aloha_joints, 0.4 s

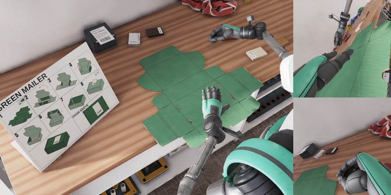R joints 39 32 8 38 91 -59 -14, 627 -410 917, 30 84 -44, 94 -34 0, 0, tips 14 49 120, 21 54 125, 4 55 123, -12 58 122, -28 60 109. L joints 29 30 -73 112 -9 -35 33, 381 -110 868, 44 -27 -86, -43 78 -46, 42, tips 76 -84 85, 26 -137 104, 4 -145 110, -16 -134 108, -35 -115 94. Torso joints 323. Base. Camera -12 599 1924, 46 -42 -78, -68 -73 -1
[0.508, 0.518, -1.273, 1.957, -0.152, -0.610, 0.577, 0.44, 0.076, -0.084, 0.085, 0.026, -0.137, 0.104, 0.004, -0.145, 0.110, -0.016, -0.134, 0.108, -0.035, -0.115, 0.094, 0.685, 0.555, 0.141, 0.664, 1.581, -1.031, -0.237, 0.00, 0.014, 0.049, 0.120, 0.021, 0.054, 0.125, 0.004, 0.055, 0.123, -0.012, 0.058, 0.122, -0.028, 0.060, 0.109, 0.323, 0.000, 0.000, 0.000]

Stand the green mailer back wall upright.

[0.497, 0.515, -1.263, 1.957, -0.149, -0.607, 0.563, 0.29, 0.056, -0.104, 0.075, 0.027, -0.143, 0.097, 0.004, -0.153, 0.103, -0.017, -0.145, 0.097, -0.039, -0.121, 0.088, 0.685, 0.555, 0.141, 0.664, 1.581, -1.031, -0.237, 0.05, 0.014, 0.034, 0.124, 0.022, 0.059, 0.126, 0.004, 0.058, 0.125, -0.012, 0.058, 0.122, -0.028, 0.060, 0.109, 0.323, 0.000, 0.000, 0.000]
